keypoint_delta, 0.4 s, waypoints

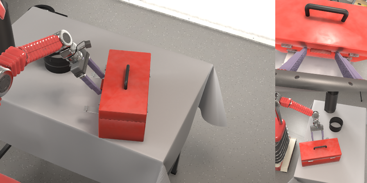R -74 1380 1484, 61 79 -4, -7 0 -100, 94. Camera 2416, 5 69 72, 100 -7 0

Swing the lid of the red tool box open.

R499501500500498464505498536
